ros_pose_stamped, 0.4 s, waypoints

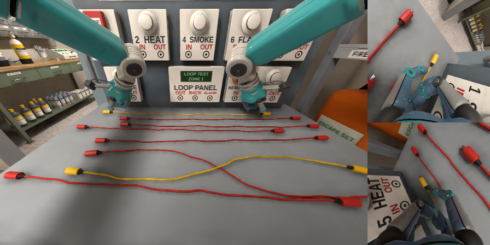R 592 -289 46, 22 -62 -75, 9 78 -62, 0, tips 0 24 80, 12 0 123, 0 -5 96, -17 0 124. L 608 273 46, 25 60 -76, -2 79 61, 0, tips 0 -24 80, 11 0 123, 0 6 96, -16 0 123. Base. Head 0 32. Camera 166 0 245, 85 0 -53, 0 -100 0
right_pose: {position: {x: 0.5916, y: -0.2889, z: 0.0464}, orientation: {x: 0.006, y: 0.936, z: -0.331, w: 0.119}}
right_gripper: {position: 0.0000}
right_thumb: {thumb_x: 0.0000, thumb_y: 0.0237, thumb_z: 0.0796}
right_index: {index_x: 0.0115, index_y: 0.0000, index_z: 0.1234}
right_middle: {middle_x: 0.0000, middle_y: -0.0054, middle_z: 0.0959}
right_ring: {ring_x: -0.0166, ring_y: 0.0000, ring_z: 0.1235}
left_pose: {position: {x: 0.6076, y: 0.2735, z: 0.0457}, orientation: {x: 0.030, y: 0.938, z: 0.322, w: 0.125}}
left_gripper: {position: 0.0000}
left_thumb: {thumb_x: 0.0000, thumb_y: -0.0237, thumb_z: 0.0795}
left_index: {index_x: 0.0112, index_y: 0.0000, index_z: 0.1232}
left_middle: {middle_x: 0.0000, middle_y: 0.0055, middle_z: 0.0958}
left_ring: {ring_x: -0.0163, ring_y: 0.0000, ring_z: 0.1234}
base: {forward: 0.0000, left: 0.0000, turn_left: 0.000}
head: {pan: 0.000, tilt: 0.556}

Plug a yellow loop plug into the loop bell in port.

right_pose: {position: {x: 0.6011, y: -0.3023, z: 0.0319}, orientation: {x: 0.004, y: 0.937, z: -0.331, w: 0.114}}
right_thumb: {thumb_x: 0.0000, thumb_y: 0.0232, thumb_z: 0.0837}
right_index: {index_x: 0.0118, index_y: 0.0000, index_z: 0.1226}
right_middle: {middle_x: 0.0000, middle_y: -0.0113, middle_z: 0.0866}
right_ring: {ring_x: -0.0167, ring_y: 0.0000, ring_z: 0.1235}
left_pose: {position: {x: 0.6178, y: 0.2875, z: 0.0313}, orientation: {x: 0.017, y: 0.937, z: 0.324, w: 0.131}}
left_thumb: {thumb_x: 0.0000, thumb_y: -0.0227, thumb_z: 0.0837}
left_index: {index_x: 0.0120, index_y: 0.0000, index_z: 0.1239}
left_middle: {middle_x: 0.0000, middle_y: 0.0110, middle_z: 0.0861}
left_ring: {ring_x: -0.0164, ring_y: 0.0000, ring_z: 0.1234}
base: {forward: -0.0002, left: 0.0000, turn_left: 0.001}
